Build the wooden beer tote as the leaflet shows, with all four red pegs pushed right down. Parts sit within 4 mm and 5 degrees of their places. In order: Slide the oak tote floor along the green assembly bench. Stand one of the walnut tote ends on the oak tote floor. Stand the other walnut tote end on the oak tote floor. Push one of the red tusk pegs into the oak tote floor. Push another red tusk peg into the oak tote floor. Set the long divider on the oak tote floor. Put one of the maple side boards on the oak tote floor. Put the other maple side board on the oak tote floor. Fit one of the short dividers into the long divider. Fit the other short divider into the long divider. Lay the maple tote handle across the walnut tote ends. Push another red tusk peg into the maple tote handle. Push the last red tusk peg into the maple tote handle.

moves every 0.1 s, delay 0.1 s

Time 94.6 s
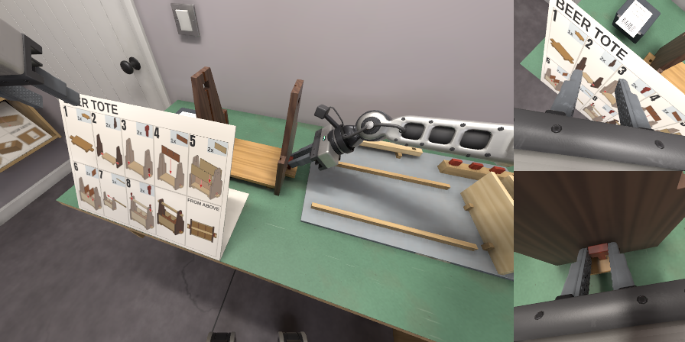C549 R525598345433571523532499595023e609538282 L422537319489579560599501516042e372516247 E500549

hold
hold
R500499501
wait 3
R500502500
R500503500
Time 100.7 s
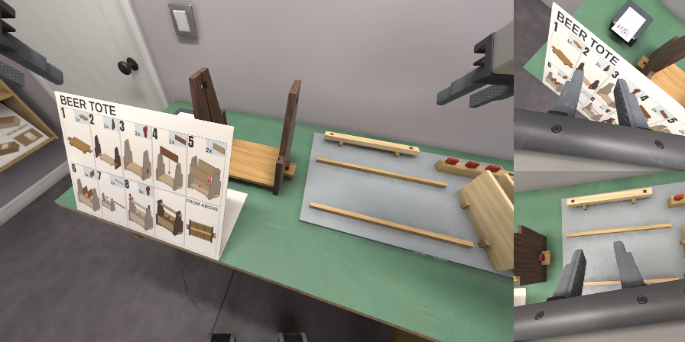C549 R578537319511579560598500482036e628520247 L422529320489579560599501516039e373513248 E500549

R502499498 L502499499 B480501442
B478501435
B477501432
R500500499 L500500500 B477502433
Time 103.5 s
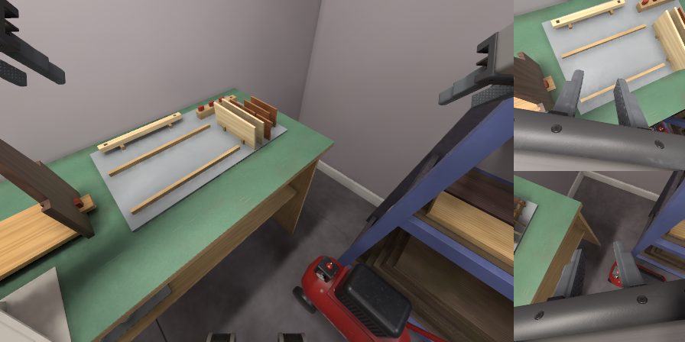C549 R579537318511579561598500482036e628520242 L422529320489579560599501516039e374512253 E500549

B500500417
B500500418
B500500420
B500500423
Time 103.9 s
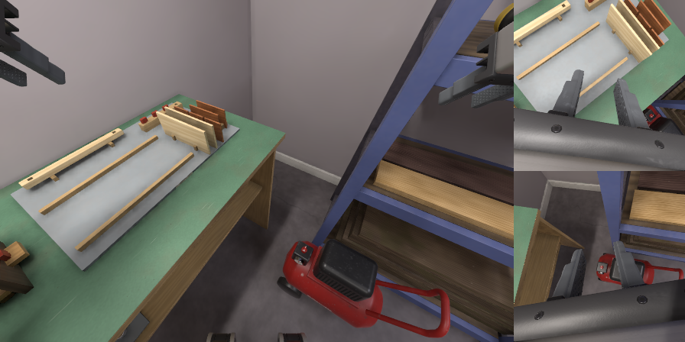C549 R579537318511579561598500482036e628520246 L422529320489579560599501516039e373512249 E500549

B500500425
B500500428
B500500432
B500500437
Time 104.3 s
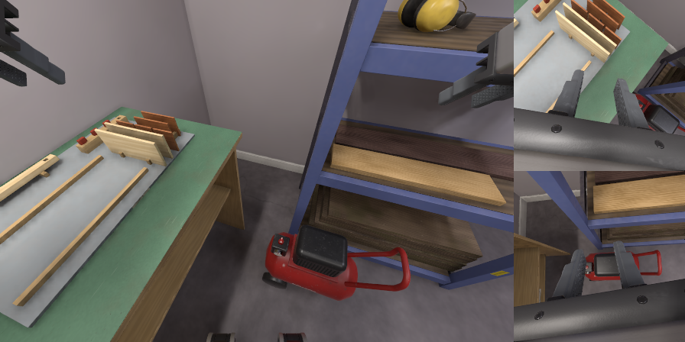C549 R579537318511579561598500482036e628520246 L422529320489579560599501516039e373512249 E500549

B500500442
B500500447
L499500499 B500500453
R499500501 B500500459
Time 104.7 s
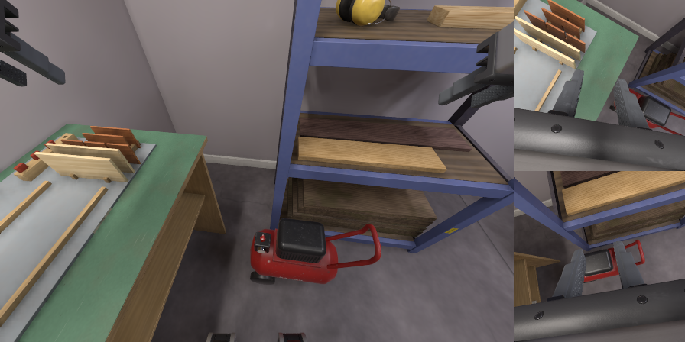C549 R579537318511579561598500482036e628520244 L422529320489579560599501516039e373512251 E500549

B500500465
B500500471
B500500478
B500500485
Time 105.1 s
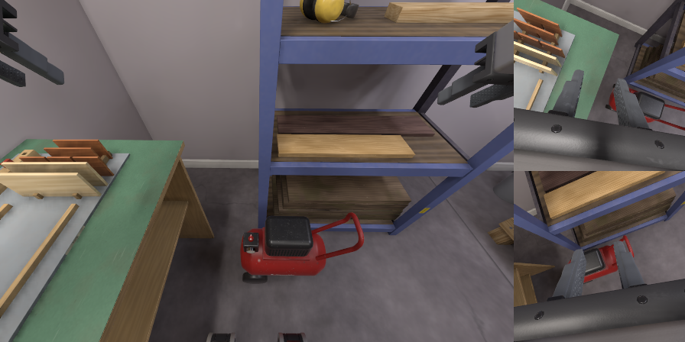C549 R578537319511579561598500482036e627520247 L422529320489579560599501516039e373512249 E500549

R499500500 L499500500 B500500492
hold
hold
hold
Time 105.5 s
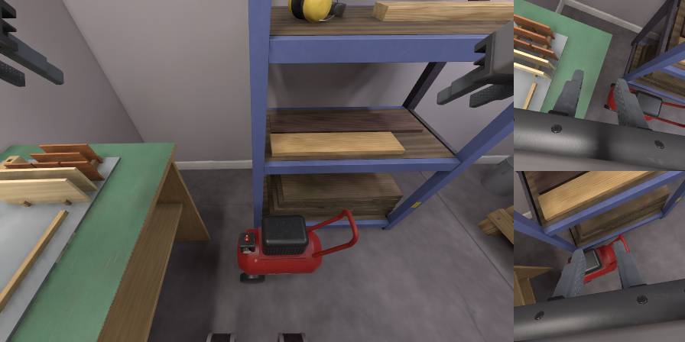C549 R578537319511579561598500482036e627520247 L422529320489579560599501516039e373512249 E500549

hold
L497502500499501501500
L492505500498503502500
L484509499496506503500
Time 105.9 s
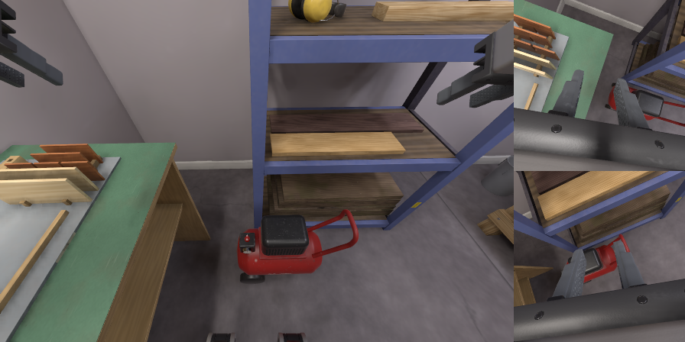C549 R578537319511579561598500482036e627520247 L420530320489580559599503514039e372514248 E500549

L477513498494509504500
L470517498492512506500
L467519498491514507500
L465520498491514507500
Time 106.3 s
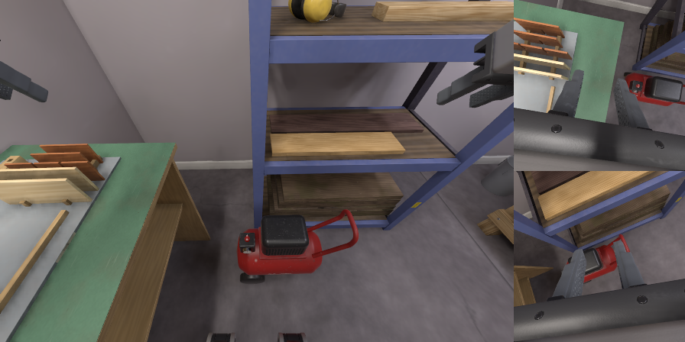C549 R578537319511579561598500482036e627520247 L408537319492585551599512496039e370522242 E500549

L464520498491514507500
L464520498491514507500
L465520498491514508500
L465520498491514508500
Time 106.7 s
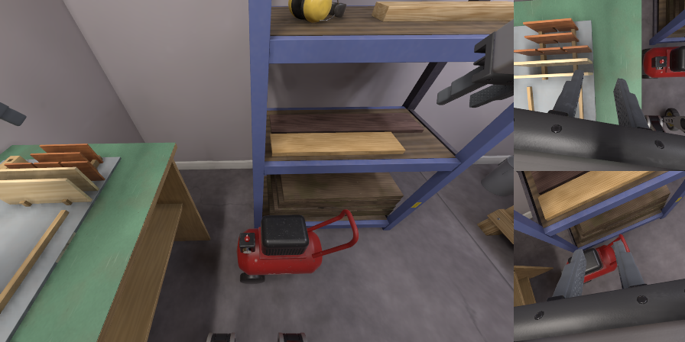C549 R578537319511579561598500482036e627520247 L392546318493591541594520473039e369527237 E500549

L464519498491514507500
L464519497491514507500
L464519497492514508500
L464519498492514508500
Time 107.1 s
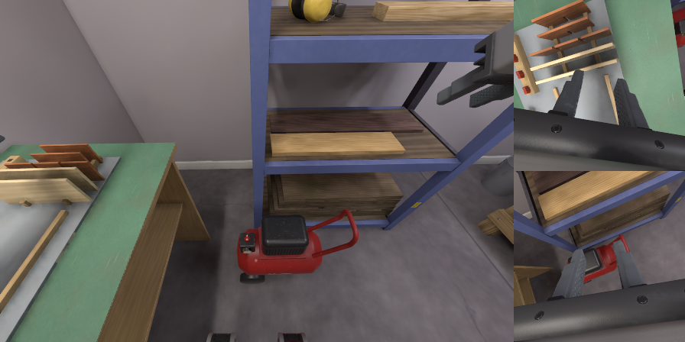C549 R578537319511579561598500482036e627520247 L377554317490595530584525451039e369529235 E500549

L464519498491514507500
L463519498491514507500
L463519498491515508500
L464519498491515508500
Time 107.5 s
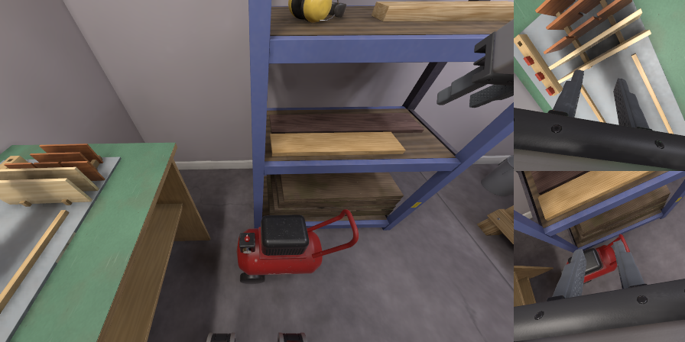C549 R578537319511579561598500482036e627520247 L360563316485597520568525431039e369529236 E500549

L464518498491514507500
L463518498491514508500
L463519499492514508500
L463519498491514507500
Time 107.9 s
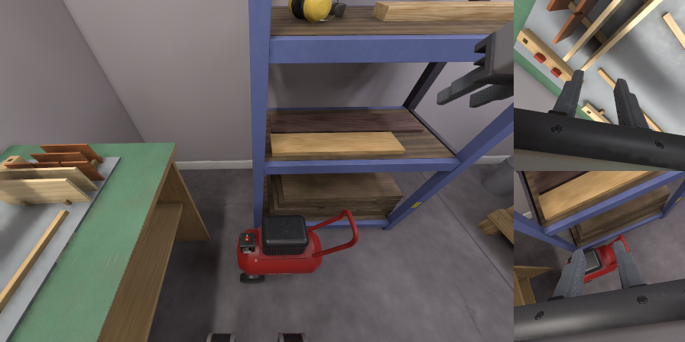C549 R578537319511579561598500482036e627520247 L344571316478597511548521415039e370527240 E500549

L463518498491514507500
Re499500500 L464517499492514508500e502494513
L464518499492514508500
L463517499491514508500
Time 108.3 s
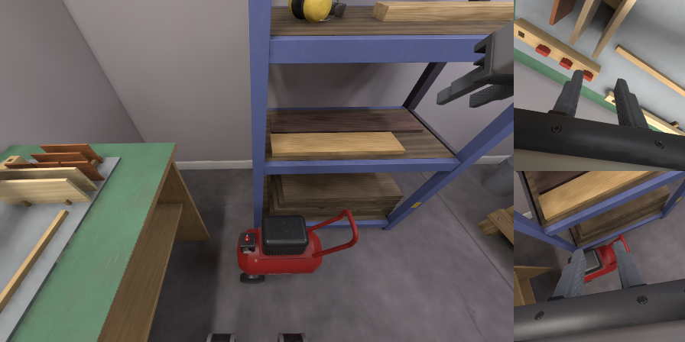C549 R578537319511579561598500482036e627520247 L328579315469595504527513405039e370525246 E500549

L463518499491514507500
L467516500493513506500
L473513500494511506500
L482509500496508504500
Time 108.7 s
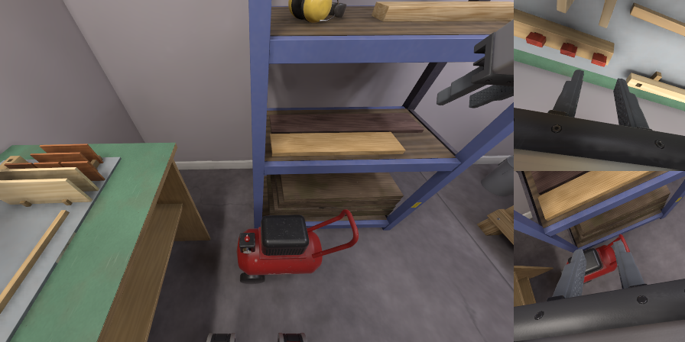C549 R578537319511579561598500482036e627520247 L313587314460592499508502400039e373525254 E500549

L489505500497504502500
L495502500499502501500
L499501501500501501500
hold
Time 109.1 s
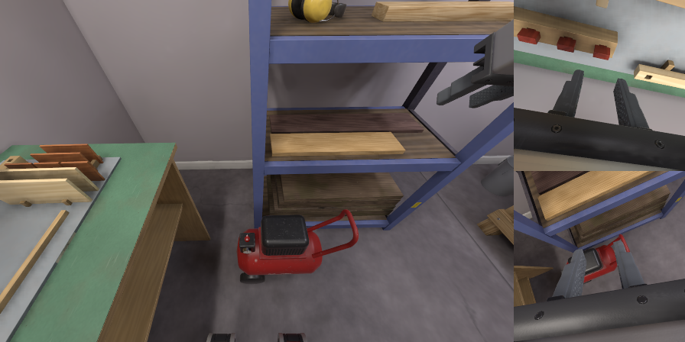C549 R578537319511579561598500482036e627520247 L310588315458591498503500400039e373526256 E500549

hold
L501507501
L501515501501499500500
L500520501
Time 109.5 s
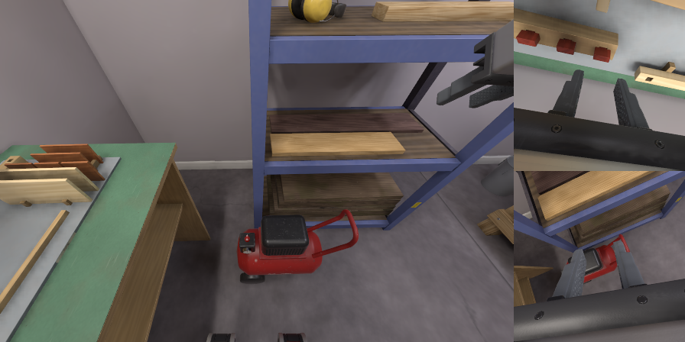C549 R578537319511579561598500482036e627520247 L311590315458591498504500400039e373526257 E500549

L500522500
L500522500
L500520500
L500512500
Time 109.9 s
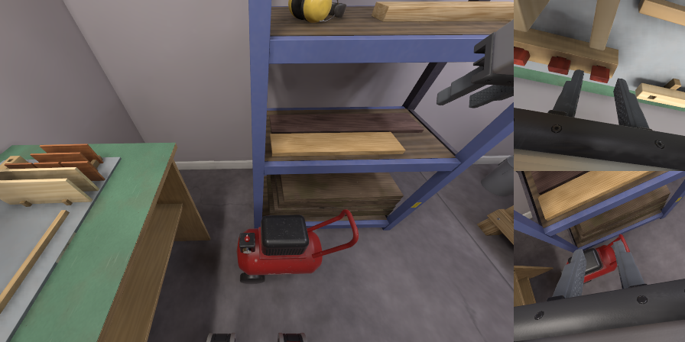C549 R578537319511579561598500482036e627520247 L311600315458591499504500400039e374529259 E500549

L500505500
hold
hold
L501500500500500500461
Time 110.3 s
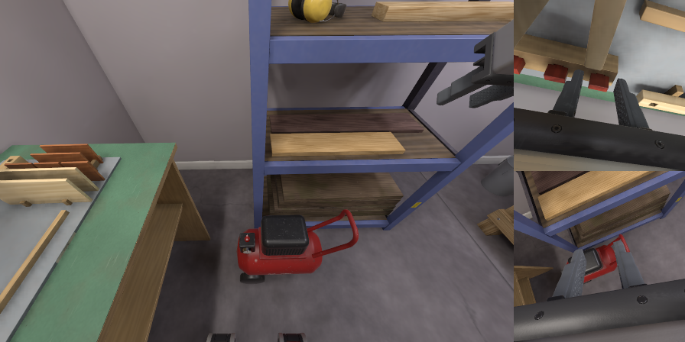C549 R578537319511579561598500482036e627520247 L310602315458591499504501400039e374530260 E500549

hold
L500500500
hold
hold
hold
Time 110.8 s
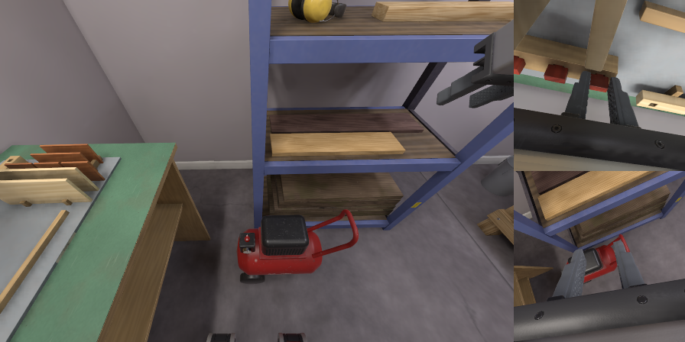C549 R578537319511579561598500482036e627520247 L311602315458591499504501400023e374530260 E500549

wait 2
L500499500
L500495500
L500490500
L500482500
L500474500
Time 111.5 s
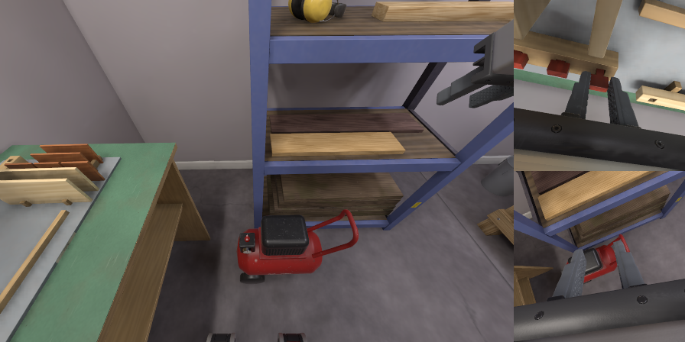C549 R578537319511579561598500482036e627520247 L311599315458591499504501400023e374530259 E500549

L502471501500503500500
L504471501499506500500
L508469502499510500500
L511465503500513500500
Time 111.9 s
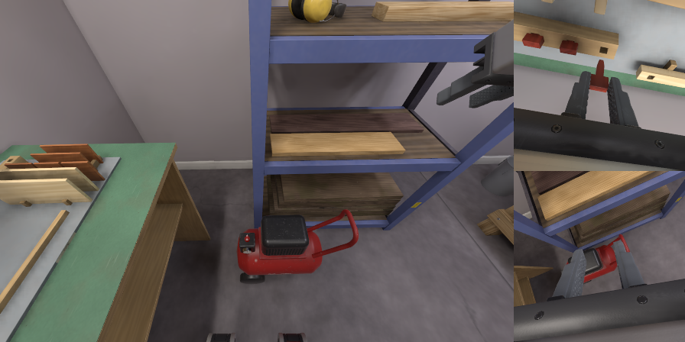C549 R578537319511579561598500482036e627520247 L312586315458591501498500400023e373526255 E500549

L514461504500516500500
L515458505500518500500
L515457505500519500500
L515457504500519500500
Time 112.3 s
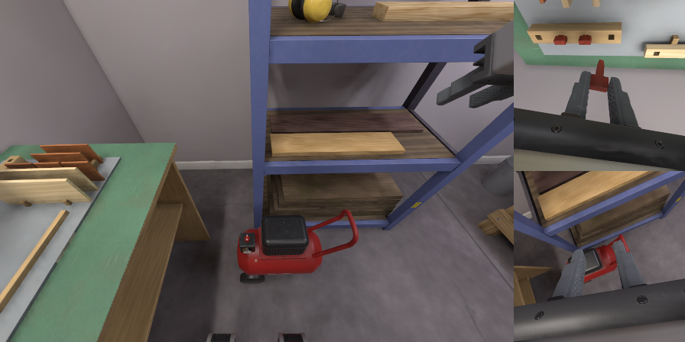C549 R578537319511579561598500482036e627520247 L318568317459590512472501404023e371525246 E500549

L514461504499517500500
L513467504499514500500
L509477503500510500500
L505486502500506500500
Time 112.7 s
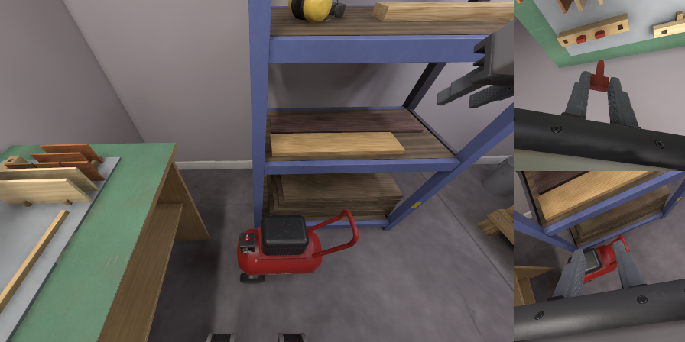C549 R578537319511579561598500482036e627520247 L324551319463590522449500414023e370524243 E500549

L502494501
hold
hold
hold
B497500501
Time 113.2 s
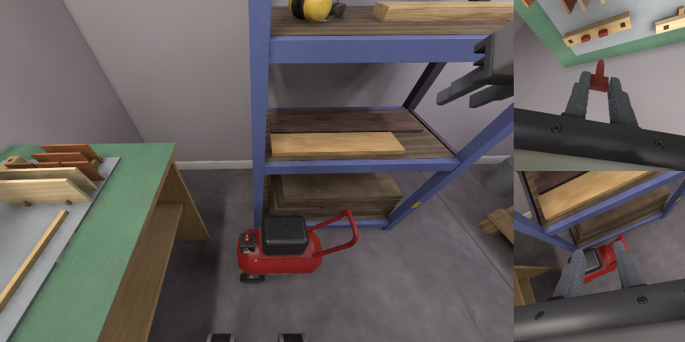C549 R578537319511579561598500482036e627520247 L325550319464591522447500415023e370523243 E500549

B490500502
B483500503
B477500504
B470500506
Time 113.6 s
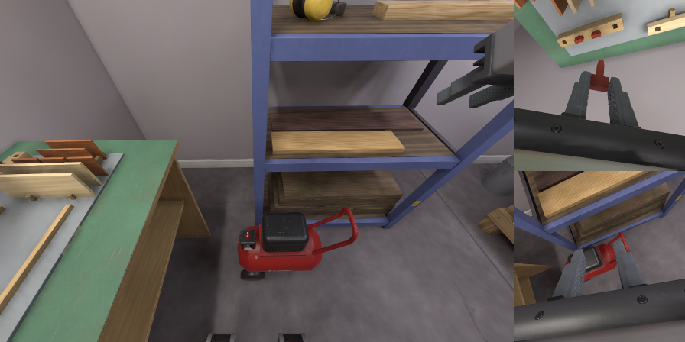C549 R578537319511579561598500482036e627520247 L325550319464591522447500415023e370523243 E500549

B464500507
B458500508
B453499509
B448499511
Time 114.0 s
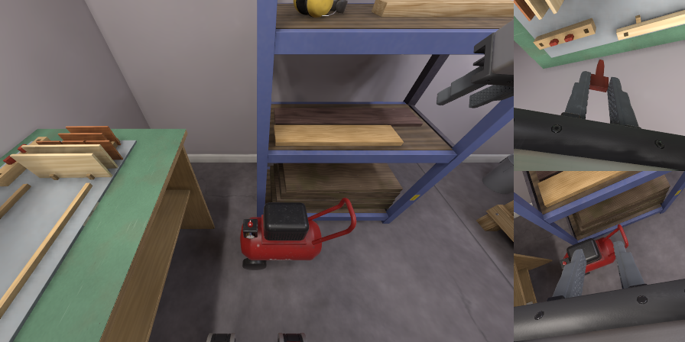C549 R578537319511579560598500482036e627520247 L325550319464591522447500415023e370523243 E500549

B444499512
B440500512
B436500512
B433499513
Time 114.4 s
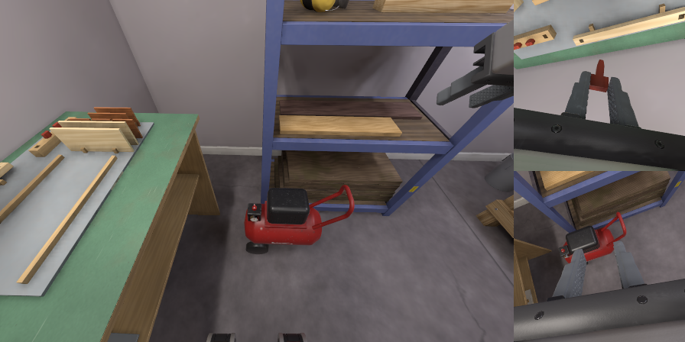C549 R578537319511579561598500482036e627520247 L325550319464591522447500415023e370523243 E500549

B431499514
B430499514
B429499514
B428499514
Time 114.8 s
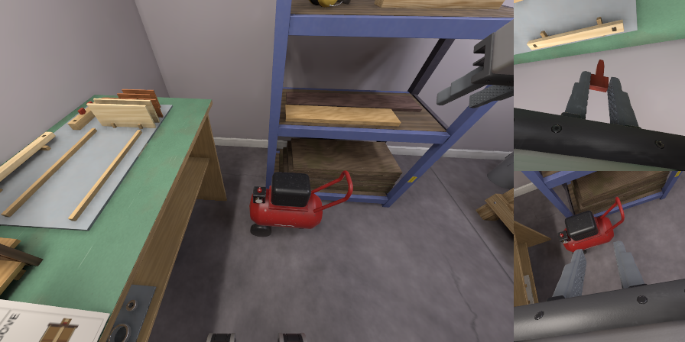C549 R578537319511579561598500482036e628520250 L325550319464591522447500415023e370523248 E500549

B428499514
B430499514
B432499514
B434499513
